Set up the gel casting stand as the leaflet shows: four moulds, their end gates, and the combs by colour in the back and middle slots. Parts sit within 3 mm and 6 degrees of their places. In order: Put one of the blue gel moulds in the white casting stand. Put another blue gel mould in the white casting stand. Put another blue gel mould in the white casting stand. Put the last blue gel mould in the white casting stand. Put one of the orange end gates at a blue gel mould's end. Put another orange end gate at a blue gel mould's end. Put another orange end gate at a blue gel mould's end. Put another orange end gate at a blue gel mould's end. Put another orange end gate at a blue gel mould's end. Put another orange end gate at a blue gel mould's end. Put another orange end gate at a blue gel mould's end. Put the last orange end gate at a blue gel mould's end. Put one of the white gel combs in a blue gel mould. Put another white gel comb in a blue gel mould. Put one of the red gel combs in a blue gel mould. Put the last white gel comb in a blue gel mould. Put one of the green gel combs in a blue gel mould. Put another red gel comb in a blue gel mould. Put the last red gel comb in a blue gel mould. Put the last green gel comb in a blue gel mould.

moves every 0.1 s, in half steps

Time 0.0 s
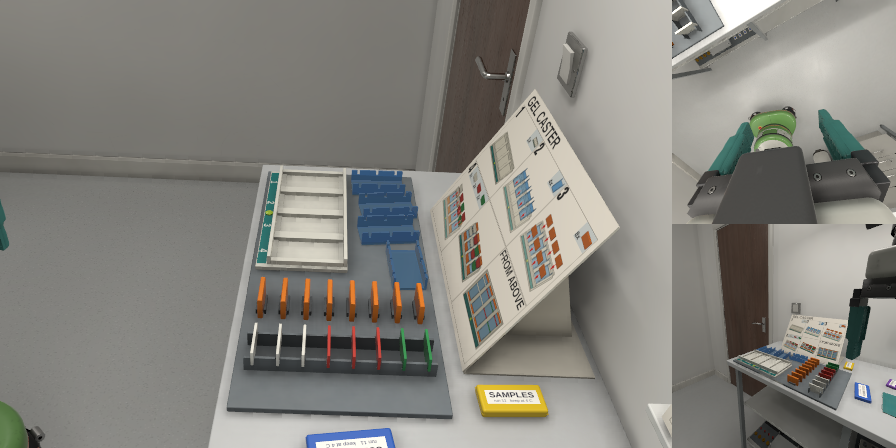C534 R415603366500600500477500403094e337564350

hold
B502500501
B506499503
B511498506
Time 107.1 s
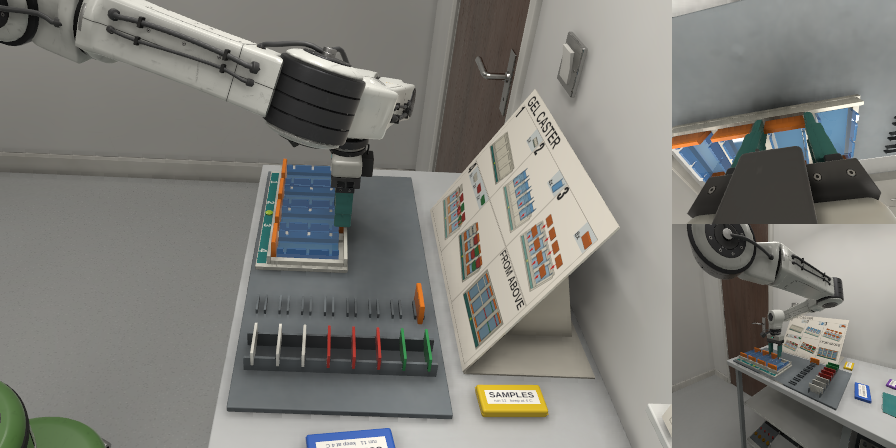C534 R508664493499600500501500400055e496575417

hold
R498500500500500500510
R500500500500500500509
hold
R500500500
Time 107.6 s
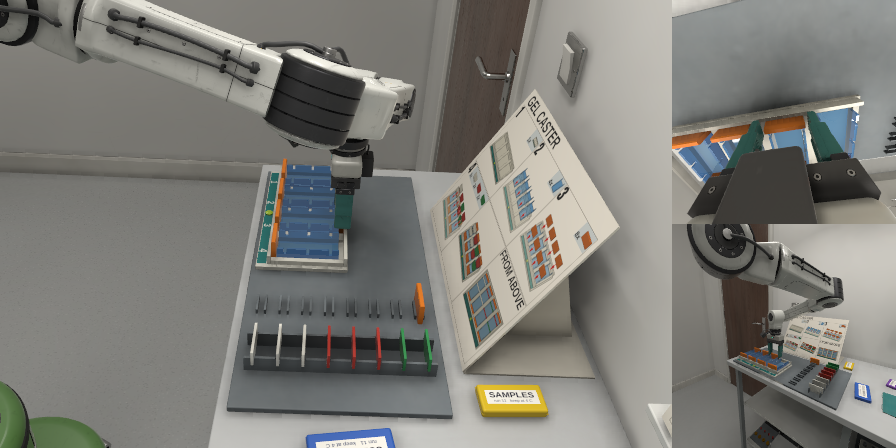C534 R508664493499600500501500400064e496575417

hold
hold
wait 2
R500474500
R501454496500500500506
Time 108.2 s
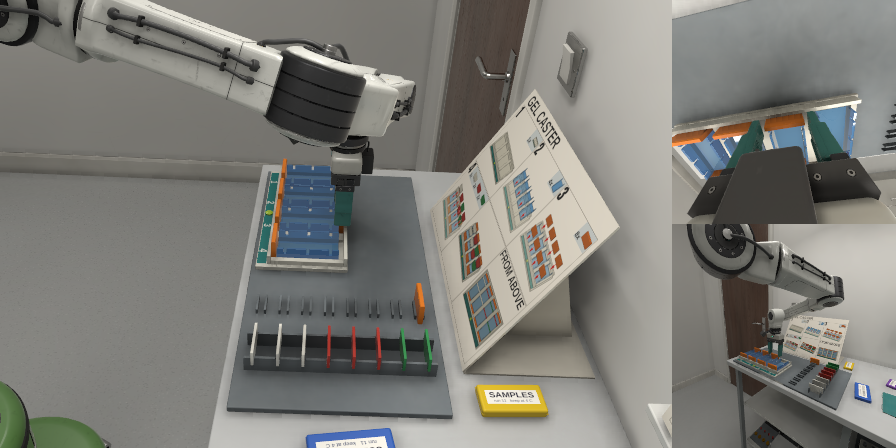C534 R508661493499600500501500400064e496575417

R511460480
R522482462
R534494441e481496452
R544496425e474498440
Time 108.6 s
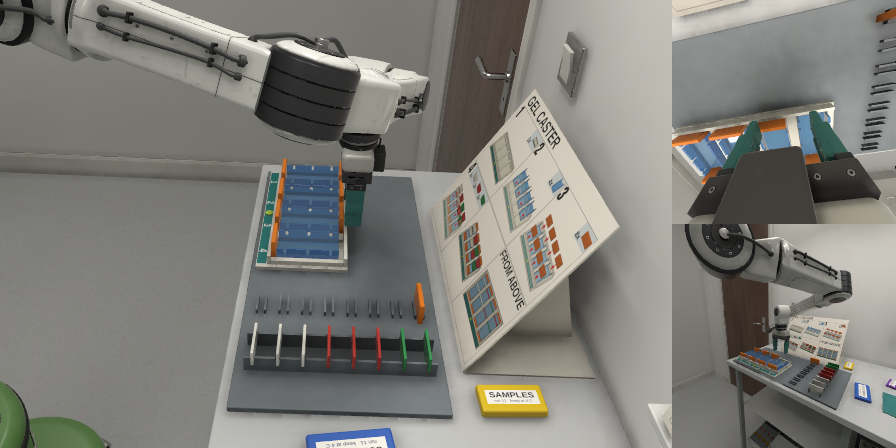C534 R513657484499600500501500400070e494571411

R549498413
R551500414
R550500416
R549500415500500498500
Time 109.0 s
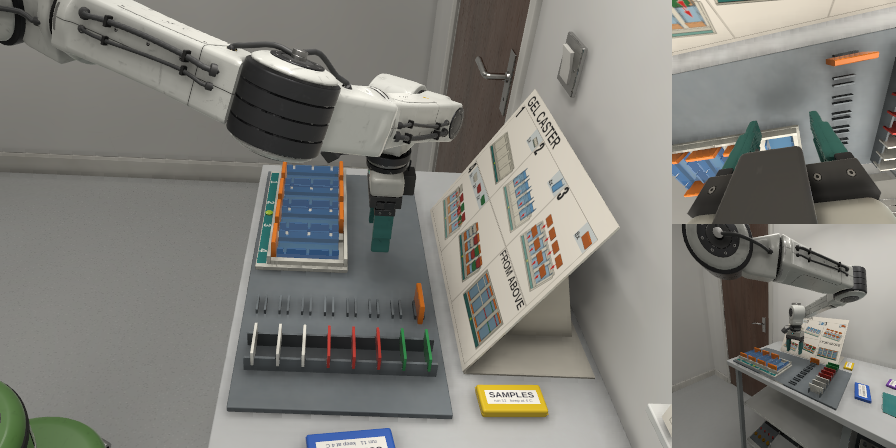C534 R523657469499600500501500400070e489570399

R549500415
R549500415
R549504415
R548510419
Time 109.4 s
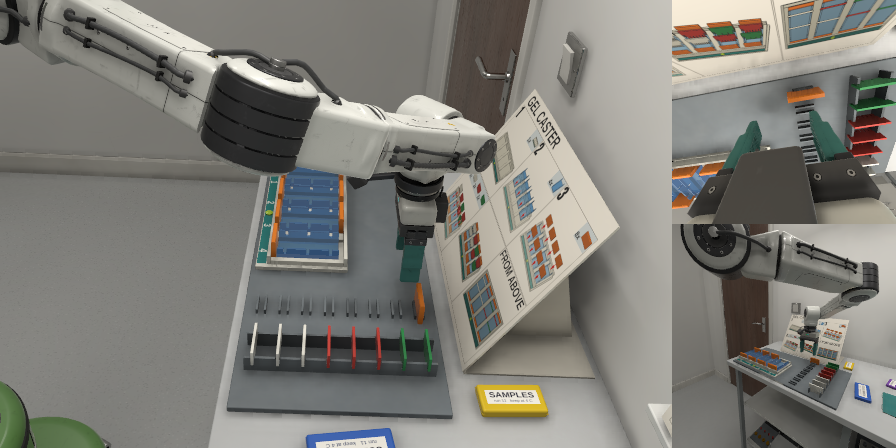C534 R534658449499600500501500400070e484569392

R534520439
R523528460
R511522482
hold
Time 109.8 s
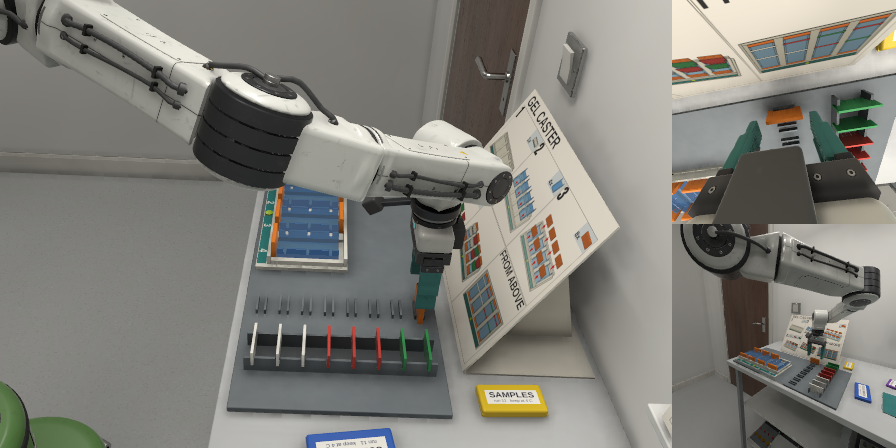C534 R539663442499600500501500400070e483572390

hold
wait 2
R500512500
R498524500
R498526500
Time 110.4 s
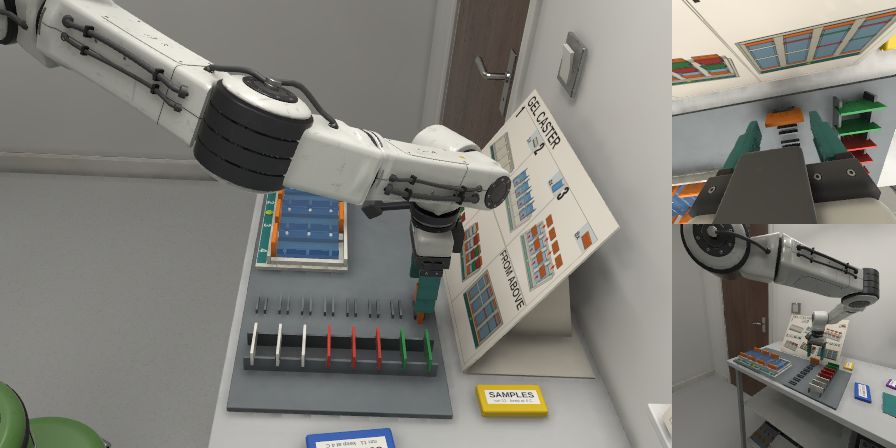C534 R539664442500600500501500400070e483574391

R500518500
R500510500
hold
hold
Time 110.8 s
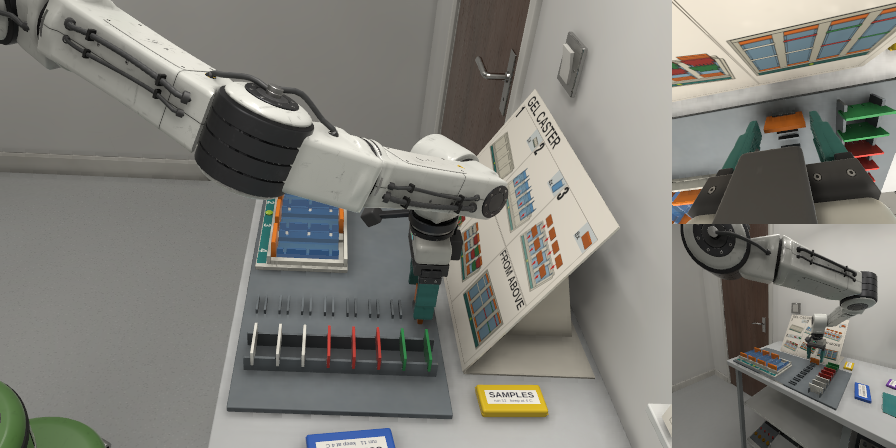C534 R539668442500600500501500400070e483575391

R500500500498500500479
hold
hold
R498498500
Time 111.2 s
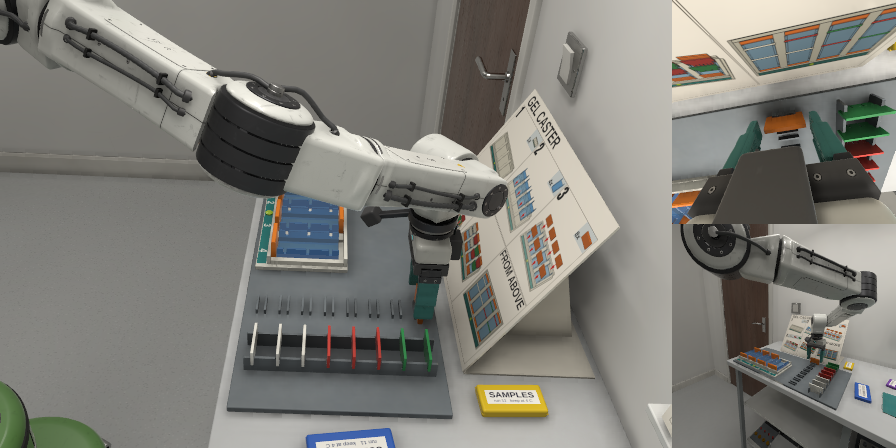C534 R539668442500600499501499400064e483575392

hold
hold
hold
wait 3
R500466500
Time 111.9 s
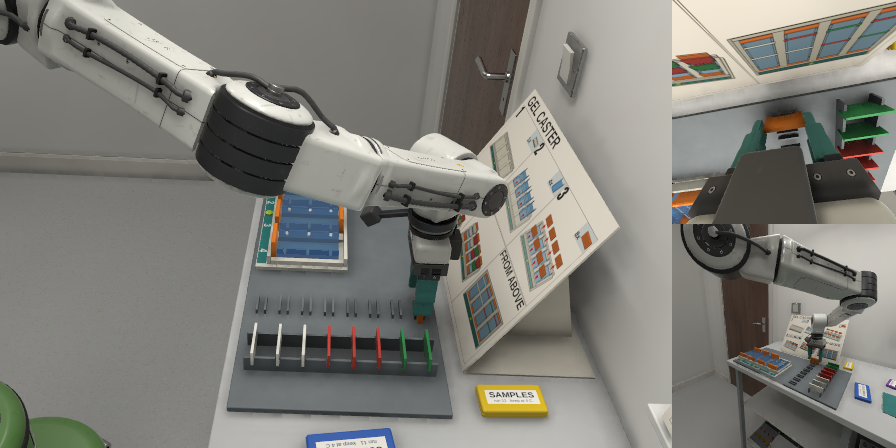C534 R539668442500600499501499400055e483575391

R500436502
R497428503
R487444511498500500500
R469456533496500499500
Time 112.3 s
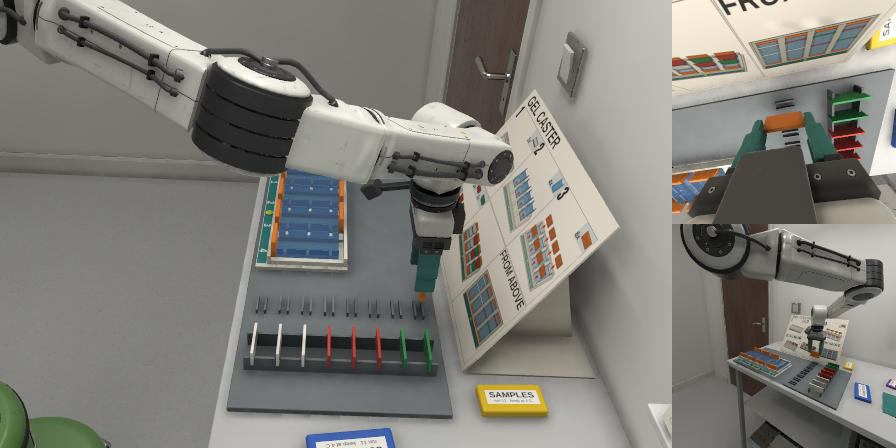C534 R538655443500600499501499400055e483567389

R451464554496500501500
R440480565496500501500
R437492569496500501500e515498520
R435500570e518500525
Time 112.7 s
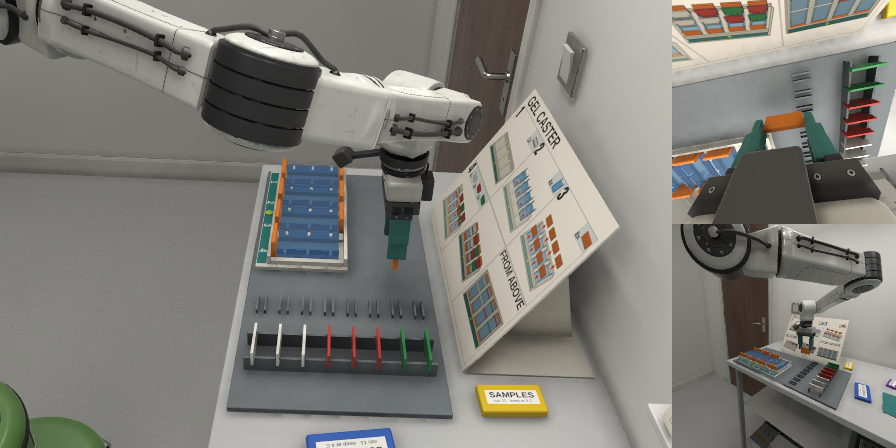C534 R526651455501600496501496400055e485563392

R436500572498500501500e523500533
R437502570496500501500e525498537
R437506569e526508544
R449514553
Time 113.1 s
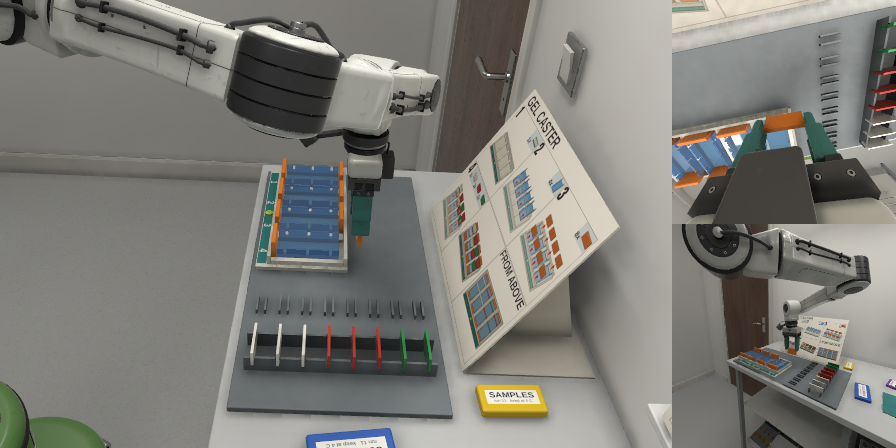C534 R513651469500600493501493400055e490563399

R466520537
R483514518
hold
R500500500
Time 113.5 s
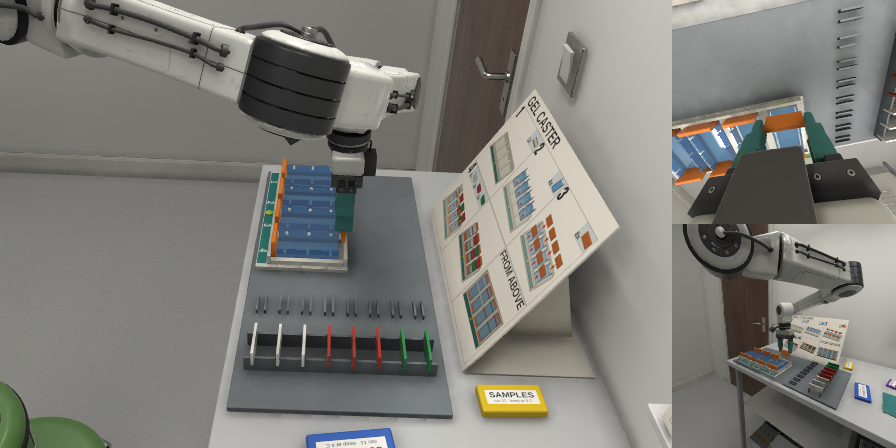C534 R508654474500600493501493400055e492566403

hold
R500500500
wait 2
R500518500
R498536500500500502500
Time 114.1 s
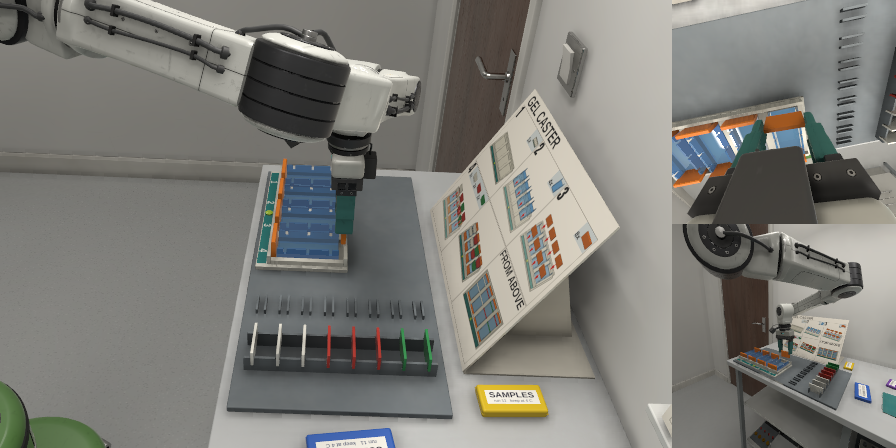C534 R508657474500600493501493400055e492566403

R496534501
R496518501
R498514501498500500500
R500518502496500501500
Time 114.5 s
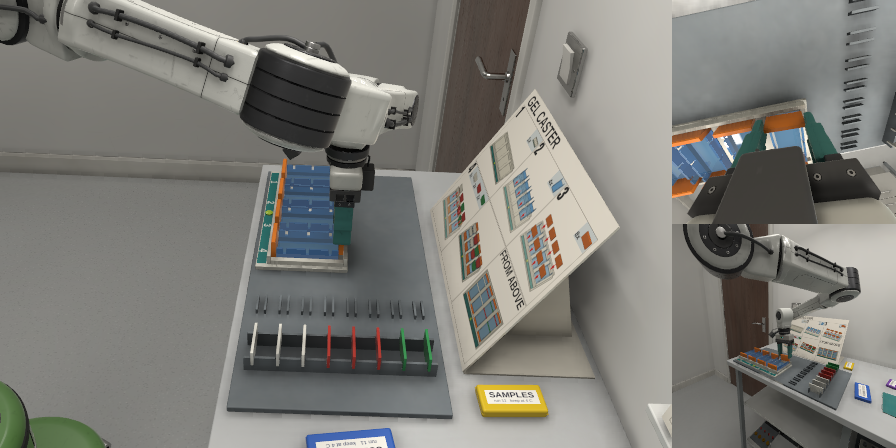C534 R508661474499600492501492400055e492570404

R501516504
R501508504500500500500
R502504500506500500500
R500506498513500499500
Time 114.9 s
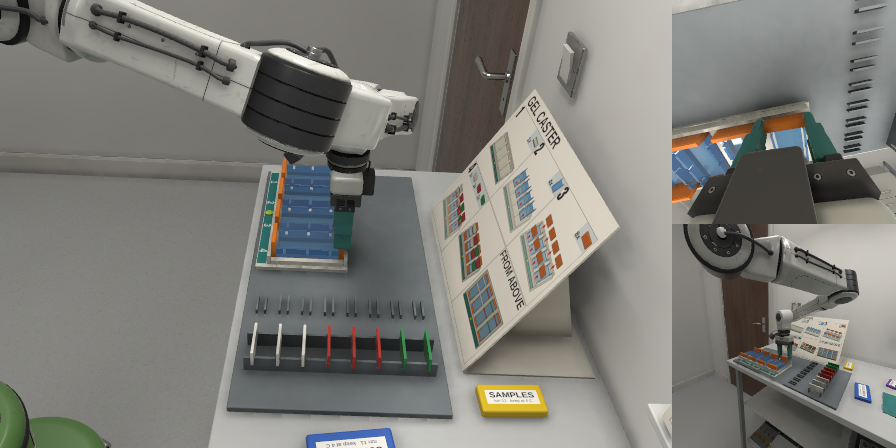C534 R508663475499600494501494400055e492571405

R499506498515500500500
R499504496511500499500
hold
hold
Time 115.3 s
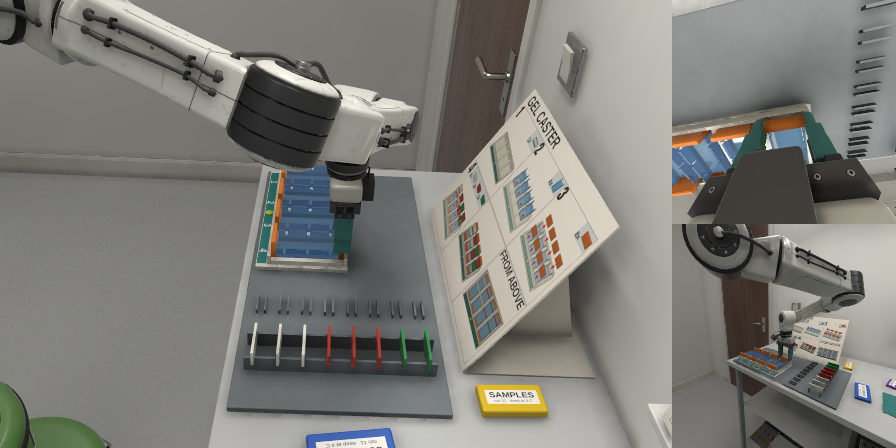C534 R508664474499600500501500400055e489573401

hold
R500500500500500500510
R500500500500500500509
hold
hold
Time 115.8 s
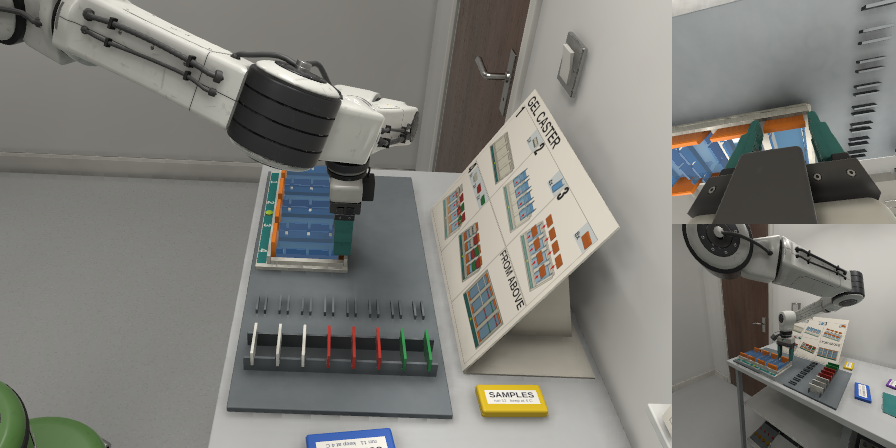C534 R508664474499600500501500400064e489573401

hold
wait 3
R498476500
R497454497500500500508
R489458479
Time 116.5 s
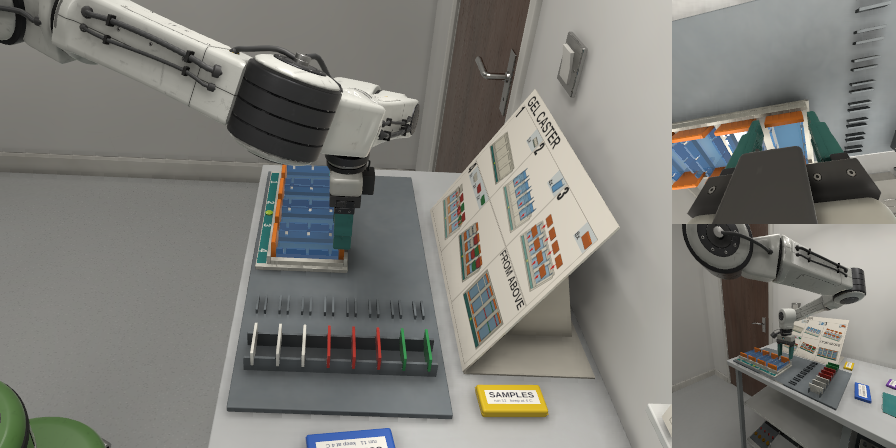C534 R508660474499600500501500400064e489570400

R478480457
R464494431
R456498414e445488426
R450500405e432488419
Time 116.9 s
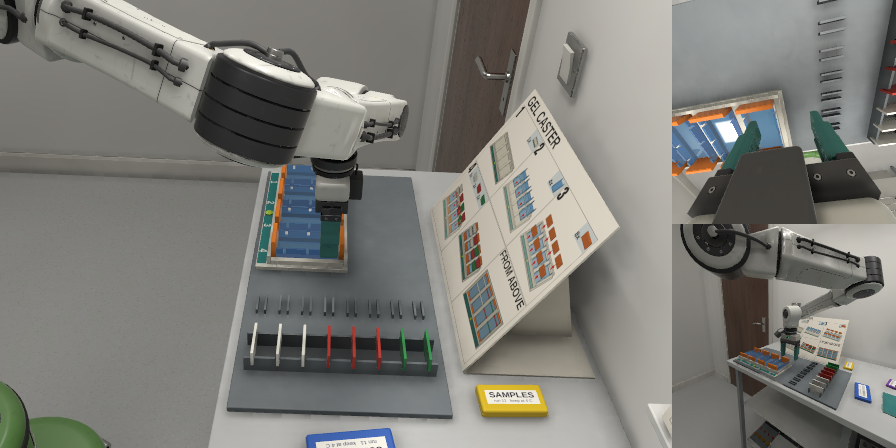C534 R501657461500600500501500400072e482566388

R448500404
R448498404
R450500405
R449500402
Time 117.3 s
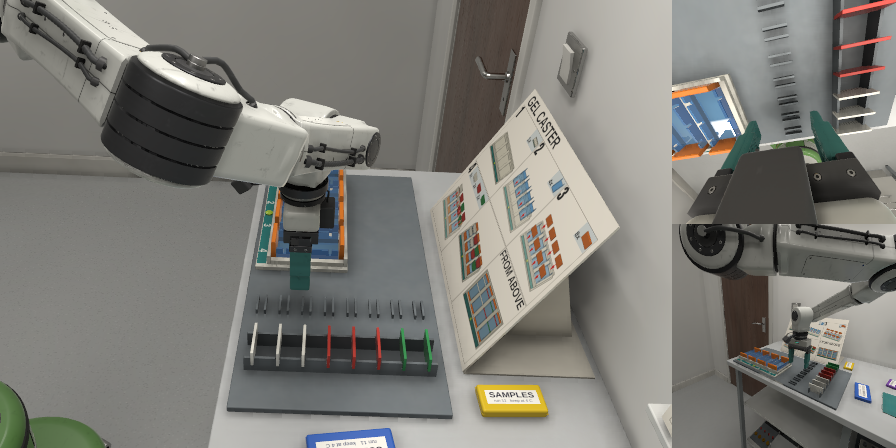C534 R491657441500600500501500400072e466562372

R449500402
R451502403e404474447
R451508409498500500500e406482455
R463518428e429494470
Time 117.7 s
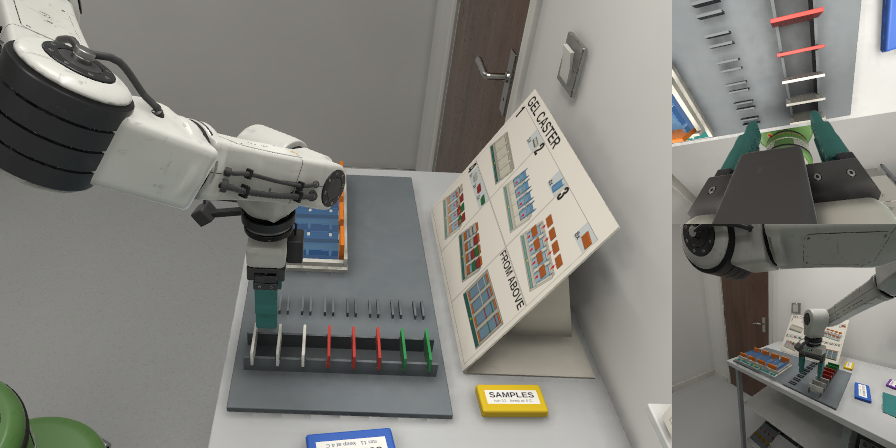C534 R481658421500600500501500400072e446556360

R475526452e457504483
R488520476e481506493
hold
hold
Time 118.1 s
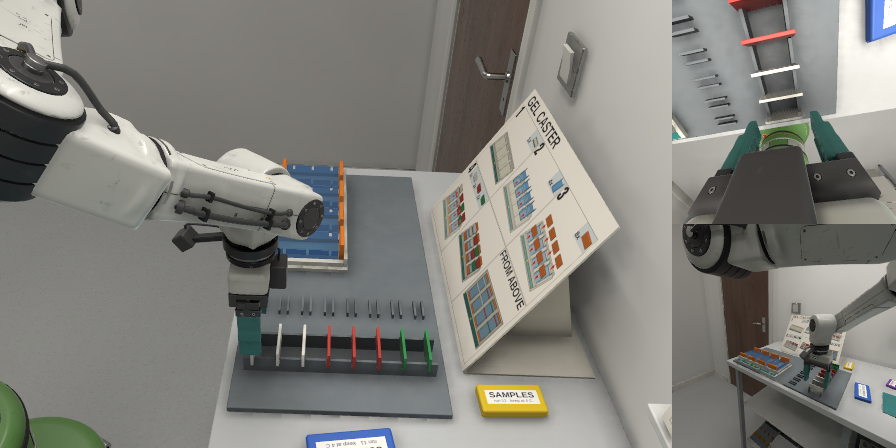C534 R478662414500600499501499400072e440557357

hold
hold
R500520498
R501538496
R500540498
